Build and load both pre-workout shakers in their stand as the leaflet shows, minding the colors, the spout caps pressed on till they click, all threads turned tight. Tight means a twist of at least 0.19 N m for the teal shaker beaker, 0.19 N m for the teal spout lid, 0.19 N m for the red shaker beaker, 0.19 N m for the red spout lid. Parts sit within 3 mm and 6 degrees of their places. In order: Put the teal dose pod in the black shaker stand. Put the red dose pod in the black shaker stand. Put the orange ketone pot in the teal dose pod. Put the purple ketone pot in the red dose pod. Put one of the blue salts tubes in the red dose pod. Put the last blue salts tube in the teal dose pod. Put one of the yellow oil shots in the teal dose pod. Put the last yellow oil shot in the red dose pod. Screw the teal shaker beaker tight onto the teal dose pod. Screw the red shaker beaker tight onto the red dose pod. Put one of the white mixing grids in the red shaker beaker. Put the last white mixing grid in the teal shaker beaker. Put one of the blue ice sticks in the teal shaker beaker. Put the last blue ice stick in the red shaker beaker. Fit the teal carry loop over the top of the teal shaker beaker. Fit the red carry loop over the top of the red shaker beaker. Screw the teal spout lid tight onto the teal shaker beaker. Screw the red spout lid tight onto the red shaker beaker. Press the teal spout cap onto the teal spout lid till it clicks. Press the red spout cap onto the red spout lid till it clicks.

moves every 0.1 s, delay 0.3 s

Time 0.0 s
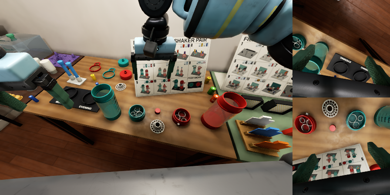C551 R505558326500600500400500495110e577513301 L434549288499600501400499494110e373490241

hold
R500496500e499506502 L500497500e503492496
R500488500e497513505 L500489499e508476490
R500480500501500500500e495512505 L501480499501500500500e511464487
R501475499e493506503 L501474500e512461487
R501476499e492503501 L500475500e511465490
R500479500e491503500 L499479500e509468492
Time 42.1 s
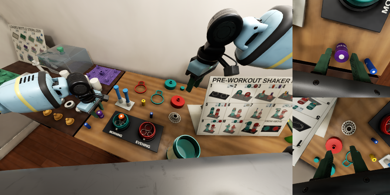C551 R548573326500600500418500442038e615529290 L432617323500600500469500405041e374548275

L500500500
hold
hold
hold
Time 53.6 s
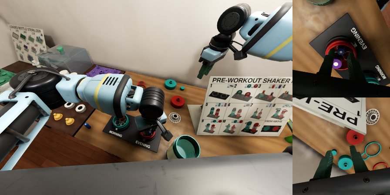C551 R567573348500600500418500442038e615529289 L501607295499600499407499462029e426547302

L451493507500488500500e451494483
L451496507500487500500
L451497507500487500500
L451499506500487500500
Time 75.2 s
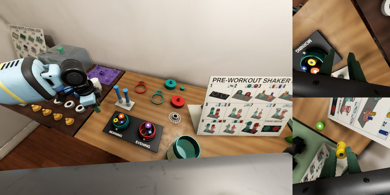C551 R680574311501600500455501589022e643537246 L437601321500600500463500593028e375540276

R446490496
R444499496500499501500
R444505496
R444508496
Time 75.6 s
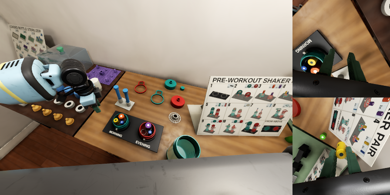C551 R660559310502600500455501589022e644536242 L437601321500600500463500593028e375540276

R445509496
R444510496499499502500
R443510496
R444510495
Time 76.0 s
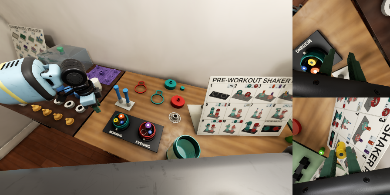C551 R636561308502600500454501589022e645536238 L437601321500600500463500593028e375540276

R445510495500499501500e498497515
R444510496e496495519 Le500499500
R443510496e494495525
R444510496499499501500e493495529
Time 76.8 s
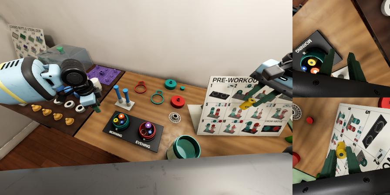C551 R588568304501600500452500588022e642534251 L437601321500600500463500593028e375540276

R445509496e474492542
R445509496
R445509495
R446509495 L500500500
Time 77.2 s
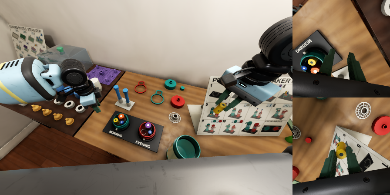C551 R564572302501600500451500587022e634533268 L437601321500600500463500593028e375540276

R446509496500499501500
R447509496
R447510496e451497531
R447512496500499500500e448499528
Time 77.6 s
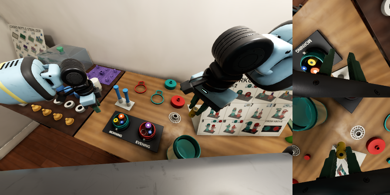C551 R540576300500600500451500587022e618530287 L437601321500600500463500593028e375540276

R447515496e448503524
R450520496e450508519
R453525497e453512515
R461530498e460516510
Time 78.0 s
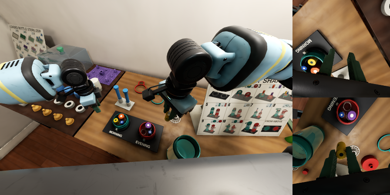C551 R520580299501600500450501587022e597529301 L437601321500600500463500593028e375540276

R472533498e472518506
R484529499
R493523500
R498512501
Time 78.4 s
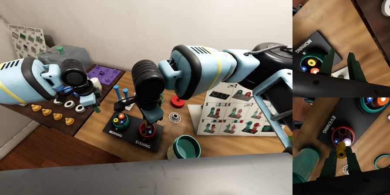C551 R498593297501600500450501586022e576534308 L437601321500600500463500593028e376540276

hold
hold
hold
hold
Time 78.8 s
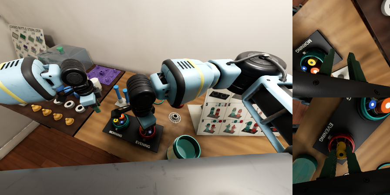C551 R495601296500600500450500586022e571540309 L437601321500600500463500593028e375540276

R500508499
R499516499
R499519499
R500518500
R501514500
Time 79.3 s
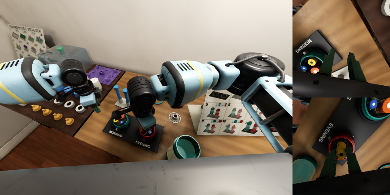C551 R495603296500600500450500586022e571541309 L437601321500600500463500593028e375540276

R500510500
R500511500
R500513500
R500509500
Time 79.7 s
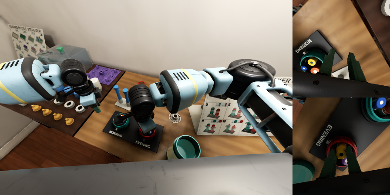C551 R495610296500600500450500586022e571545309 L437601321500600500463500593028e375540276

hold
hold
hold
R500500500500500500510
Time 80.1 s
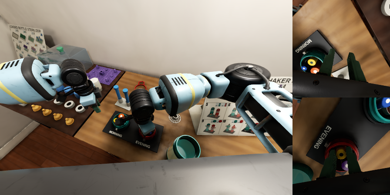C551 R495614296500600500449500586022e570548309 L437601321500600500463500593028e375540276

R500500500500500500507
hold
hold
hold
hold
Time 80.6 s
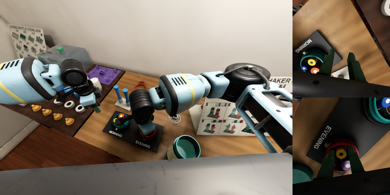C551 R495614296500600500449500586029e570548309 L437601321500600500463500593028e375540276

R500491500500495500500
R500482500500489501500e501486501
R500481500500479501500e502483501
R500484500500469500500
R500484500500468500500
R500486500500472500500
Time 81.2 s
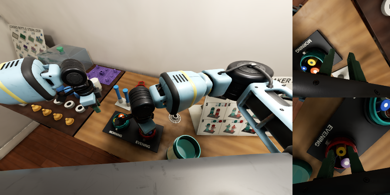C551 R495610296499600500443500582029e571545309 L437601321500600500463500593028e375540276

R500491500500483500500
hold
hold
hold
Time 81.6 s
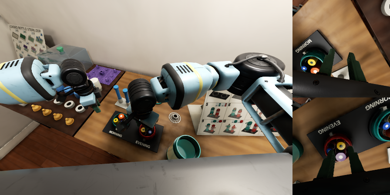C551 R495603296499600500413499549029e571540309 L437601321500600500463500593028e375540276

B497501496
B489505484
B478512468
B468519453
B461523442
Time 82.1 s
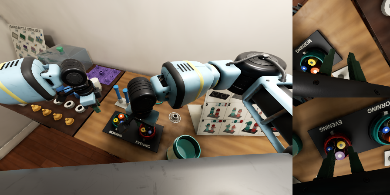C551 R495603296499600500411499545029e571540309 L437601321500600500463500593028e375540276

B456526435
B455527433
B457527434
B461524440
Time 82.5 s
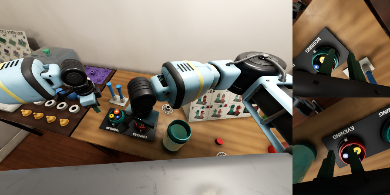C551 R495603296499600500411499545029e571540309 L437601321500600500463500593028e375540276

B469519452
B478513466
B489506483
hold
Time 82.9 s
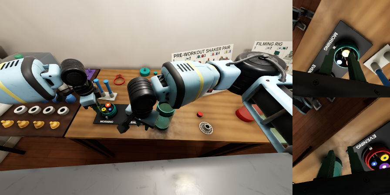C551 R495603296499600500411499545029e571540310 L437601321500600500463500593028e375540277

hold
hold
hold
hold
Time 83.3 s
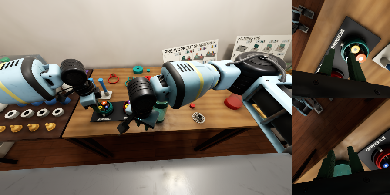C551 R495603296499600500411499545029e571540309 L437601321500600500463500593028e375540277

hold
hold
R503491500 L504491500500500500511
R509482499 L510481500500500500540
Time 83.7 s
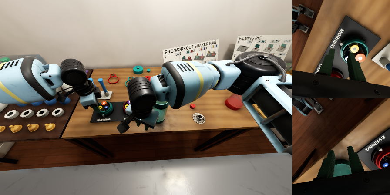C551 R495603296499600500411499545029e571540309 L437601321500600500463500593028e375540277

R522479499 L523474501
R536482498 L535473501500499500540
R545487498 L543474501500499500540
R549493498e550494484 L547476501500499500540e534485525
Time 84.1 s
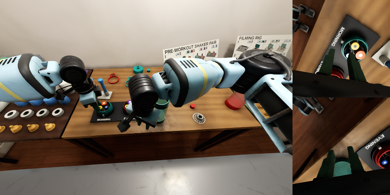C551 R496600296499600500411499545029e573538309 L438598320500600500463500593028e377539277

R551497499 L549479501500499500540e538485525
R551500502 L549481501500499500540e540487523
R551501508 L550483501500499500530e542490521
R549500514 L551483501500499500500e544489518
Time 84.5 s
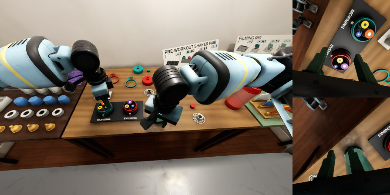C551 R515593295499600500411499545029e592535304 L457586321500600500462500593065e388533287

R546500520500500499500 L551485501500499499500e545489515
R543501526 L550486501500499499500
R539501532 L551488501500499500500
R536501536 L551490501500499500500
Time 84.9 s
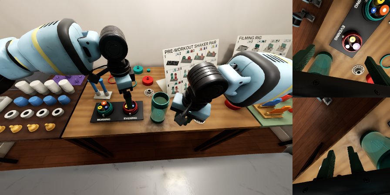C551 R537593298499600500411499545029e614535291 L479578322500600500461500592110e407528297

R534503538 L547496501
R532507537 L541501501501499499500e538497501
R527512532 L528508501
R521517526 L515511500
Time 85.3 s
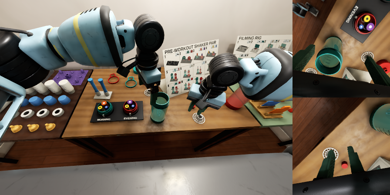C551 R554593312499600500411499545029e625537281 L501572322500600499459500591110e428525301

R512519517 L505509500500500500500
R505516508e499502501
R502509503 L500500500
hold
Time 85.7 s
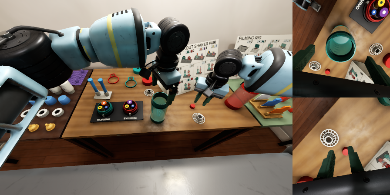C551 R566598326500600500411500545029e627539278 L514575322500600500459500591110e440525301

hold
hold
hold
hold
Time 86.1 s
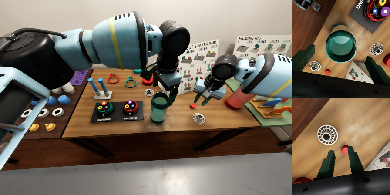C551 R568603328500600500411500545029e627540279 L514576323500600500458500591110e441526301

hold
L499500501
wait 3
L500507499
L500516499
L500523500
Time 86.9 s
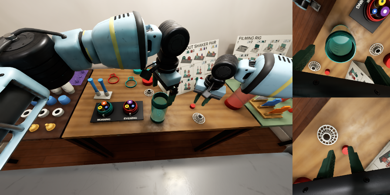C551 R568603328500600500411500545029e627540279 L514576323500600500458500591110e441526301

L500527500
L500529499
L500527500500500500485
L500520500
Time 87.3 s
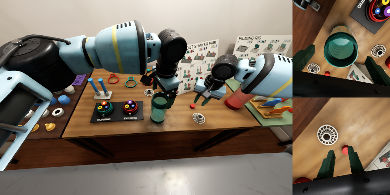C551 R568603328500600500411500545029e627540279 L514582323500600500458500591110e440529302

L501513500
L500506500
L500502500e500497500
hold
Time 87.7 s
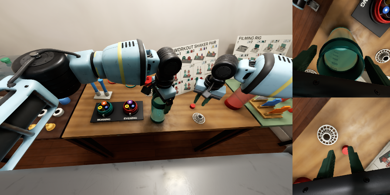C551 R568603328500600500411500545029e627540279 L514593323500600500458500591095e441536303

L500500500500500500478
R500500500
hold
hold
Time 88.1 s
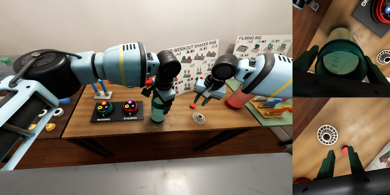C551 R568603328500600500411500545029e627540278 L514595323500600500458500591095e441535302

hold
hold
L499489500500497500500
L497477500500492500500
L488467502501481500500
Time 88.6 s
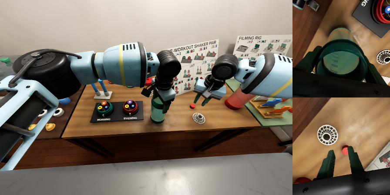C551 R568603328500600500411500545029e627540278 L514595323500600500458500591083e441535302

L476463504500471500500
L467467505500465500500e469478496
L463476505500463500500e467482495
L461483505499462500500e466488494
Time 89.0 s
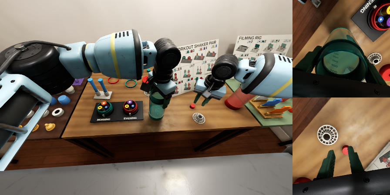C551 R568603328500600500411500545029e627540278 L512586323500600501445499584083e438531302

L462487505499462500500e467491493
L463491505500461500500e469492492
L464493505500461500500e471492491
L463493505500461500500
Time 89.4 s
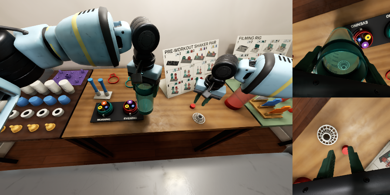C551 R568603328500600500411500545029e627540278 L496574325501600500409500542083e424524300

L463496505499461500500
L464495505500462500500
L463497505500461501500
L462497505500461501500e474496486
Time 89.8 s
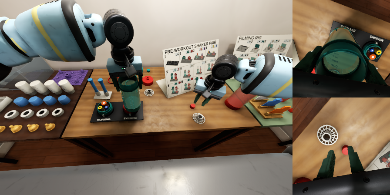C551 R568603328500600500411500545029e627540278 L478571327501600500403501477083e410520296

L461498506500461500500e473495484
L458499506500461500500e473498483
L456502505500462500500e473502483
L457505506500466500500e475503483
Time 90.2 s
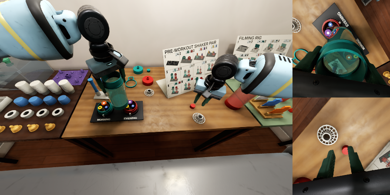C551 R568603328500600500411500545029e627540278 L462569329500600501432501427083e398519290

L460510505500470500500e478504484
L472513504500478500500
L485514502500487500500
L495509501500494501500
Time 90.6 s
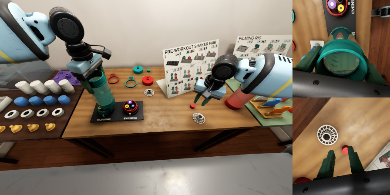C551 R568603328500600500411500545029e627540278 L443571332501600500480500402083e386520283

L499503500
hold
hold
L500507499
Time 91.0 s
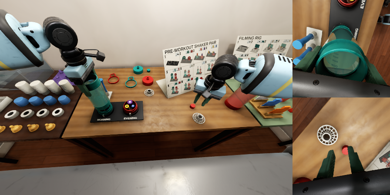C551 R568603328500600500411500545029e627540278 L437576332500600500498500400083e381522280

L500515499500500499500
L500515499
L500509499
L500507500
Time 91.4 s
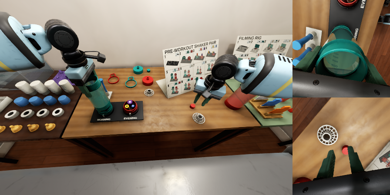C551 R568603328500600500411500545029e627540279 L437577332500600501498501400083e381523280

L500507500
L500504500
hold
hold
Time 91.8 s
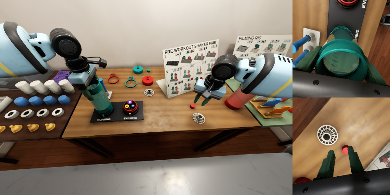C551 R568603328500600500411500545029e627540279 L437583332501600500498500400083e380525280

L500500500500523500500
L500501500500545500500e501500501
L500501500500553500500
L500501500500553500500
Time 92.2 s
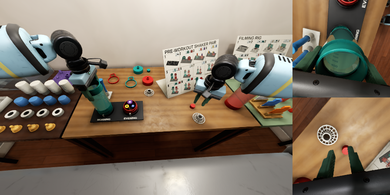C551 R568603328500600500411500545029e627540278 L437584332501600500494501400083e380526280

L500501500500554500500
L499501500500554500500e499504500
L499501500500554500500
L500501501500554500500e500501500
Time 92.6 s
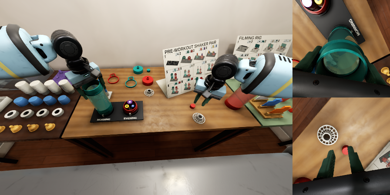C551 R568603328500600500411500545029e627540278 L437584332501600500424501435083e380527280

L500501501500554500500
L500501500500554500500
L500501500500554500500e499504500
L500501500500554500500
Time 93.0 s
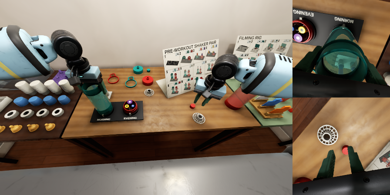C551 R568603328500600500411500545029e627540279 L437584332501600500401501511083e380529280

L500501500500554500500e500500500
L500501500500555500500
L500501500500554500500
L500501500500554500500
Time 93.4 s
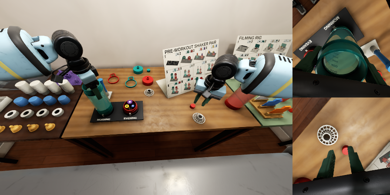C551 R568603328500600500411500545029e627540278 L437584332500600500440500580083e380530281

L500501500500554499500e500501500
L500501500500554499500
L500501500500554499500
L500501500500554500500
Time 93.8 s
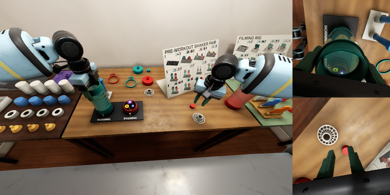C551 R568603328500600500411500545029e627540278 L437584332500600500517500599083e380531281

L500501500500554500500e500500500
L500501500500554499500
L500501500500554499500
L500501500500554500500e500501500
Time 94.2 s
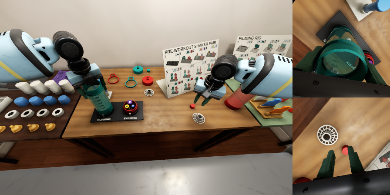C551 R568603328500600500411500545029e627540279 L437585332500600500584500554083e380533281

L500501500500554500500
L500501500500550499500
L500501500500531499500
L500501500500511500500
